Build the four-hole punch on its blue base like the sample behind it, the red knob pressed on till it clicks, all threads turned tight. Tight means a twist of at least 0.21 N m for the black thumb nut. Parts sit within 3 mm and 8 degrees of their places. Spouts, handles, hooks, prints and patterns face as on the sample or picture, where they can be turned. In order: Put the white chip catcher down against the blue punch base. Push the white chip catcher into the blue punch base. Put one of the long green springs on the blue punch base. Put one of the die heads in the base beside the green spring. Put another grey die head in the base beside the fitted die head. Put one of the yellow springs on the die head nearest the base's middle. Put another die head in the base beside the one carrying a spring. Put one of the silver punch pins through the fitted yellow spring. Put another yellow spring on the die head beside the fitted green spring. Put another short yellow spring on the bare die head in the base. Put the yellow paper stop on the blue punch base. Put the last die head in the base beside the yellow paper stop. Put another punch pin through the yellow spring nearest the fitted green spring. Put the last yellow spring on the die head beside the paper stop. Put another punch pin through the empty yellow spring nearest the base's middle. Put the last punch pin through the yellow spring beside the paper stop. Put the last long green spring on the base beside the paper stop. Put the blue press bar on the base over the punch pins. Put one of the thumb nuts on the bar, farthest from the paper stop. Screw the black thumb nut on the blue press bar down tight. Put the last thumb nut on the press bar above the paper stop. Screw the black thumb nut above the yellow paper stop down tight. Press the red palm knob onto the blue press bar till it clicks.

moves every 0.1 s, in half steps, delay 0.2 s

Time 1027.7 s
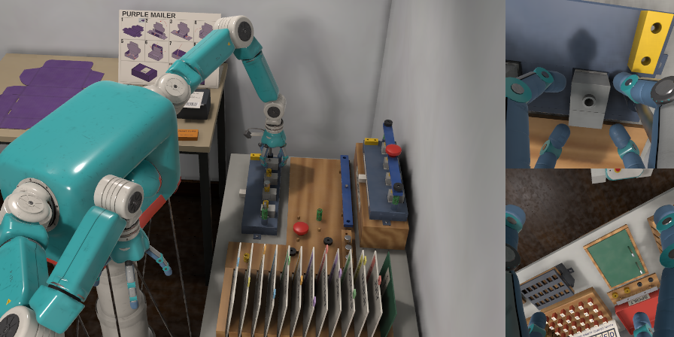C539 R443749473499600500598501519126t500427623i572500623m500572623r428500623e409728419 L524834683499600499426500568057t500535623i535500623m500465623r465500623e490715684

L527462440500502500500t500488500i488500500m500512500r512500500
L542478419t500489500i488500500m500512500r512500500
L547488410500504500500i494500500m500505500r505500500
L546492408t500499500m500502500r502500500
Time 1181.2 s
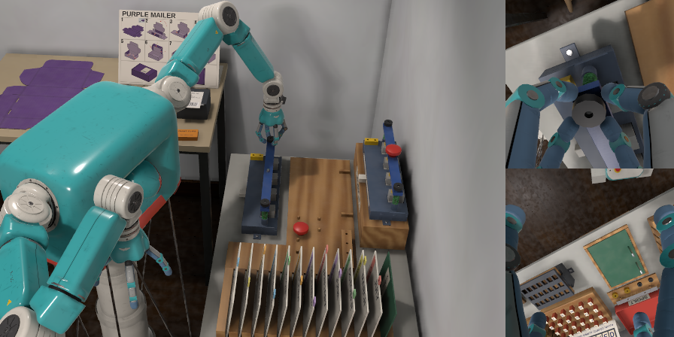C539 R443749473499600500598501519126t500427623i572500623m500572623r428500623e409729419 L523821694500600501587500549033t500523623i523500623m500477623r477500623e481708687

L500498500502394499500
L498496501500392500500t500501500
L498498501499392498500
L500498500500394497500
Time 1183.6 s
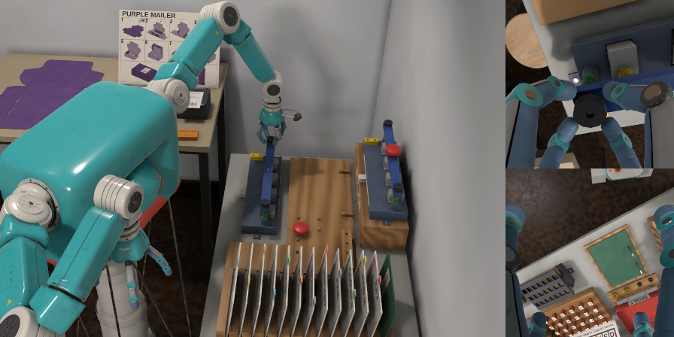C539 R443749473499600500598501519126t500427623i572500623m500572623r428500623e409729419 L523821694499600501563501422034t500524623i524500623m500476623r476500623e482708686

L498498501500442500500t500496500i495500500m500504500r505500500
L498498501500490500500t500496500i495500500m500499500
L500498500500546500500t500496500i500500499m500499500r499500500
L500498500500588500500t500497499i493500497m500507498r506500497
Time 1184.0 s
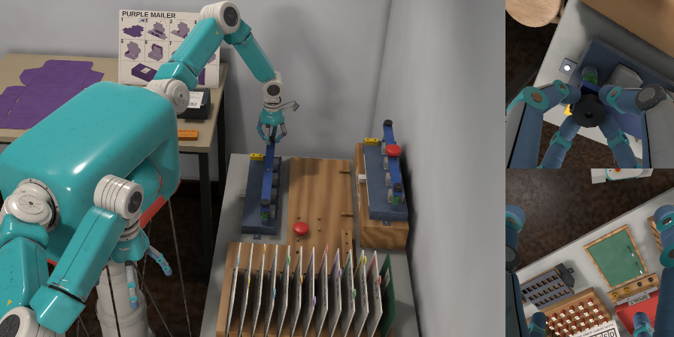C539 R443749473499600500598501519126t500427623i572500623m500572623r428500623e409729419 L523821694499600501594501467026t500519623i519500624m500480623r480500623e482708686

L498498501500604500500t500492495i485500492m500515493r516500492
L498498501500606500500t500487493i478500488m500522489r522500488
L498496501501606502500t500487493i478500488m500521489r522500488
L498496501501606502500i479500488
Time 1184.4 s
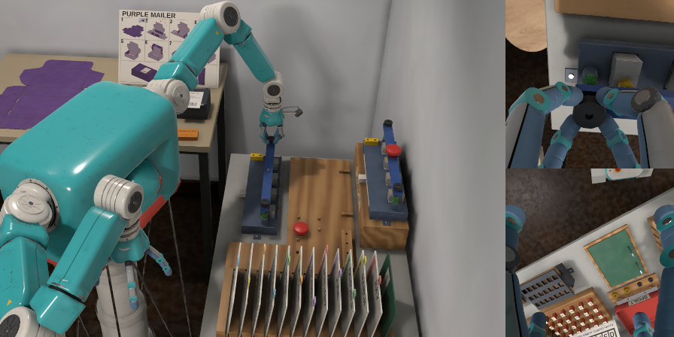C539 R443749473499600500598501519126t500427623i572500623m500572623r428500623e409729419 L523821694500600501555501417021t500516622i517500622m500482622r482500622e482708686

L498496501498606501500
L498496501498606501500
L500496503500606500500
L501496502500606500500
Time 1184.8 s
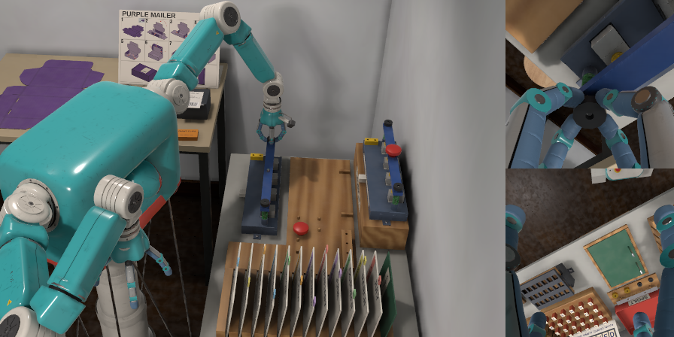C539 R443749473499600500598501519126t500427623i572500623m500572623r428500623e409729419 L523821694499600501478500402020t500516622i516500622m500482622r482500622e482708686

L501496502500606500500
L501496502500606500500
L501496502500606500500
L501496502500606500500
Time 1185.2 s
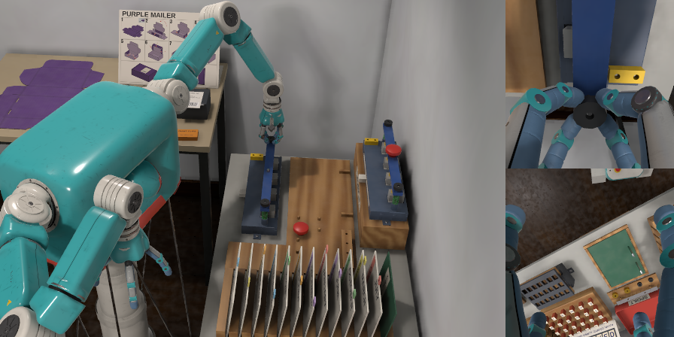C539 R443749473499600500598501519126t500427623i572500623m500572623r428500623e409729419 L522821694499600501415500448020t500516622i516500622m500482622r482500622e482708686

L501496502500606500500
L503496500500606500500
L503496500500604500500
L503496500500606500500
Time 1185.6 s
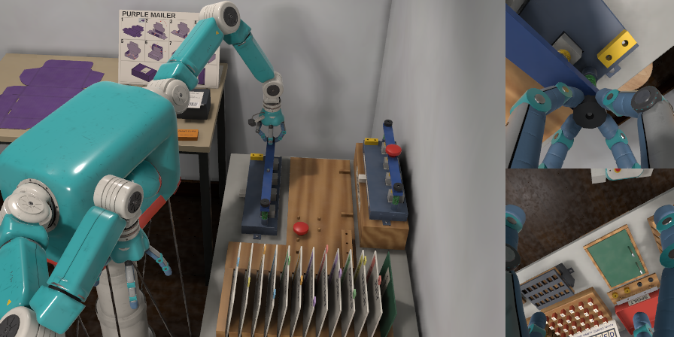C539 R443749473499600500598501519126t500427623i572500623m500572623r428500623e409729419 L522821694499600501403499526020t500516622i516500622m500482622r482500622e482708686

L503496500500606500500i480501489r521501489
L503496500500606500500i480501489r521501489
L504496499500606500500i480501489r521501489
L503496498500606500500i479501489r521501489
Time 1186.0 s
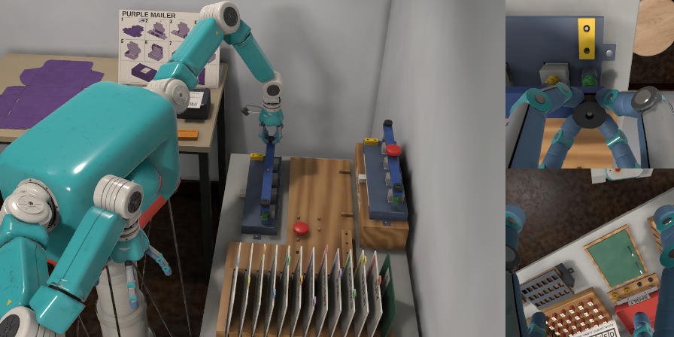C539 R443749473499600500598501519126t500427623i572500623m500572623r428500623e409729419 L522821694499600501452499588020t500516622i516500622m500482622r483500622e482708686

L502496499500606500500i479501488r520502489
L502496499500608500500i479502488r520502489
L502496499500606500500i479502488r520502489
L502496499500606500500i479502488r520502489
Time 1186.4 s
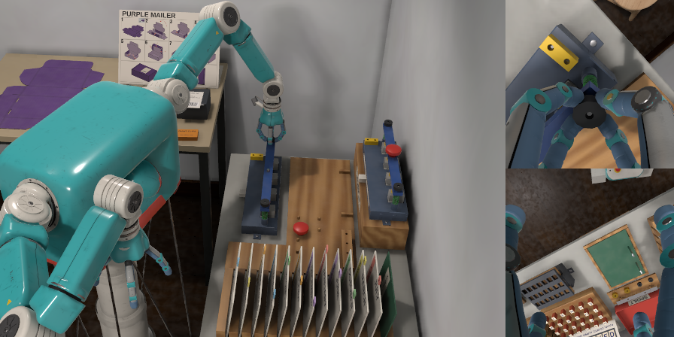C539 R443749473499600500598501519126t500427623i572500623m500572623r428500623e409729419 L522821694499600501530499596020t500516622i516500622m500482622r483500622e482708686

L500496497500606500500i479502488r520502489
L500496497500596500500t500491495i485501492m500514493r515501493
L500496497500558500500t500497499i495500498m500504498r505500498
Lt500501500i501500500m500499500r499500500
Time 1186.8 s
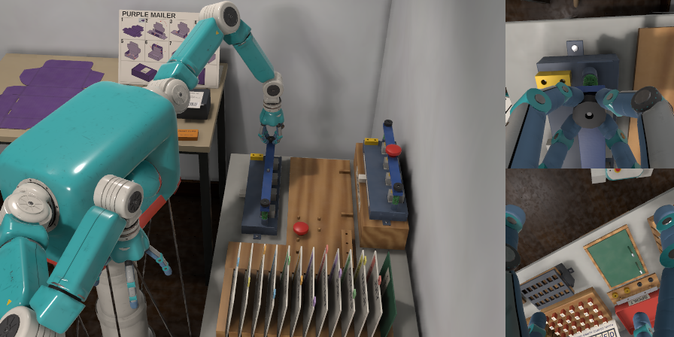C539 R443749473499600500598501519126t500427623i572500623m500572623r428500623e409729419 L523821694500600501589500546020t500516622i516500623m500482622r483500622e482708686

L499496498500504500500t500502500i502500500m500498500r498500500
Lt500503500i503500500m500497500r497500500
Lt500504500i503500500m500497500r496500500
Lt500503500m500498500r497500500
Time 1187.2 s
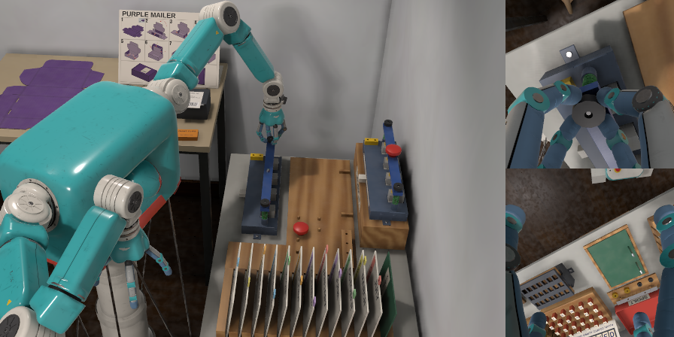C539 R443749473499600500598501519126t500427623i572500623m500572623r428500623e409729419 L523821694500600501596500529025t500518622i519500623m500480623r481500623e482708686

Li502500500r498500500
L498498501500490500500t500502500i502500500m500499500r498500500
L498498501500450500500t500502501i502500500
L498498501500412500500
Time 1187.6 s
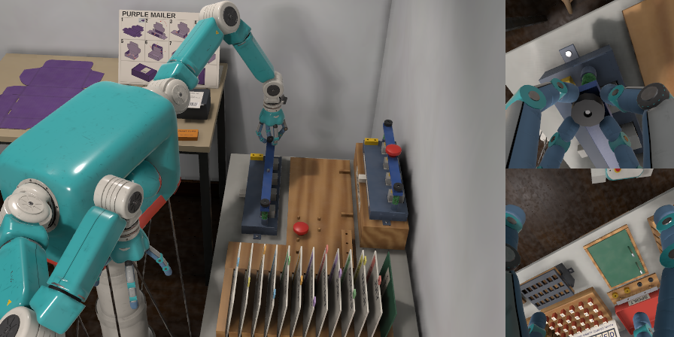C539 R443749473499600500598501519126t500427623i572500623m500572623r428500623e409729419 L523821694500600501595500530031t500522622i522500623m500477623r478500623e482708686

L498498501500396500500m500499500
L500498500499392498500t500501500i501500500
L500498500499394498500
L498498501500394500500
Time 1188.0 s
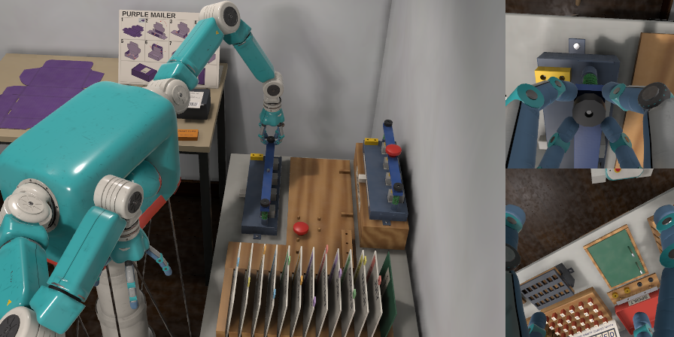C539 R443749473499600500598501519126t500427623i572500623m500572623r428500623e409729419 L523821694499600501557500582034t500523623i524500623m500476623r476500623e482708686

L500498500500394500500
L500498500502394499500
L498498501502392499500
L500498500499392498500
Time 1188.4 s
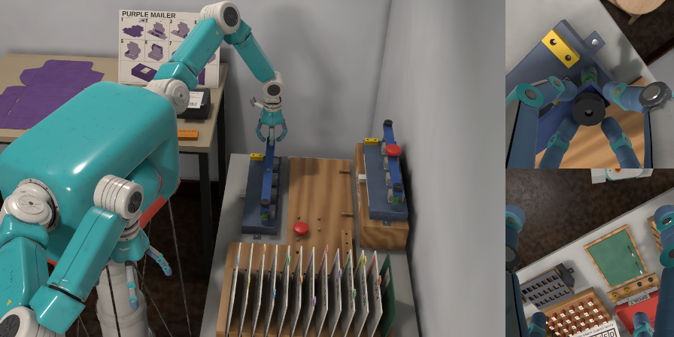C539 R443749473499600500598501519126t500427623i572500623m500572623r428500623e409729419 L523821694499600501480499598035t500524623i524500623m500476623r476500623e482708686

L500498500499392498500
L498498501500394500500
L499498498500392500500
L500498500500394500500
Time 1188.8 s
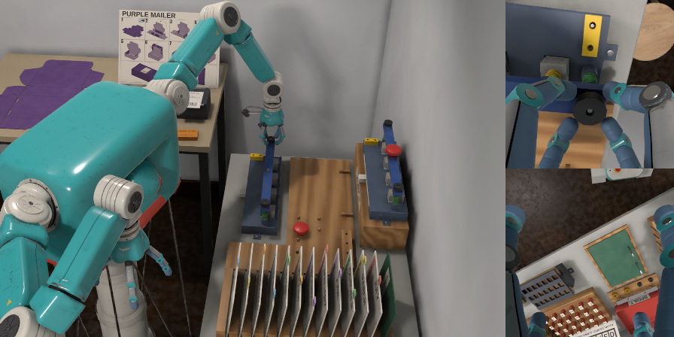C539 R443749473499600500598501519126t500427623i572500623m500572623r428500623e409729419 L523821694500600501415499552035t500524623i524500623m500476623r476500623e483708686

L498498501500394500500
L498498501502392499500
L500496500500392497500
L498496501500392497500
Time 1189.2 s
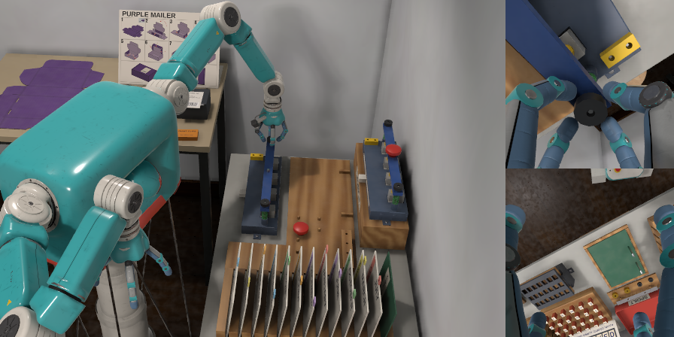C539 R443749473499600500598501519126t500427623i572500623m500572623r428500623e409729419 L523821694499600501403499474035t500524623i524500623m500476623r476500623e483708686

L498498501500392500500
L500498500500394500500
L500498500500394500500
L499498498500394497500
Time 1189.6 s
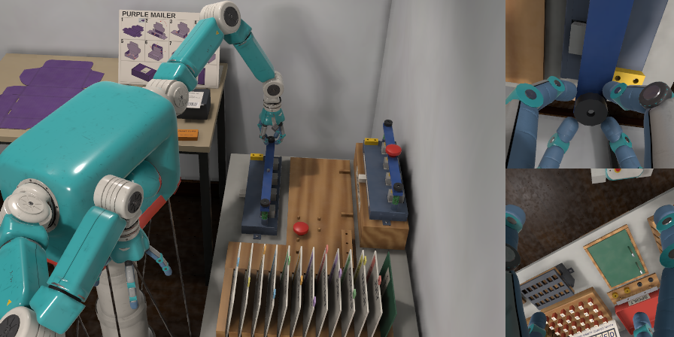C539 R443749473499600500598501519126t500427623i572500623m500572623r428500623e409729419 L523821694499600501453500412035t500524623i524500623m500476623r476500623e483707686

L499498498500394497500
L498498501500392500500
L500498503500392500500
L500498500502392499500t500495500i495500500m500504500r504500500
